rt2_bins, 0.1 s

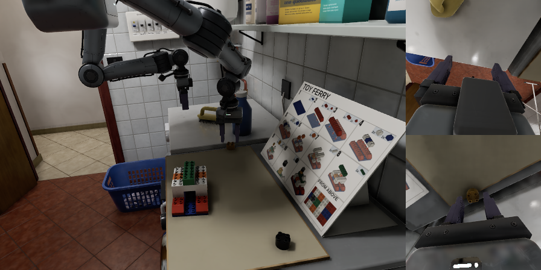R 437 -1 54, 0 0 -100, -94 35 1, 45. L 293 260 137, 0 0 -100, 0 -100 0, 94. Base. Camera 205 -878 474, 13 91 -40, 98 -17 -7

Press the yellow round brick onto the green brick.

0 128 128 128 128 128 128 133 128 128 128 128 128 128 0 128 128 128
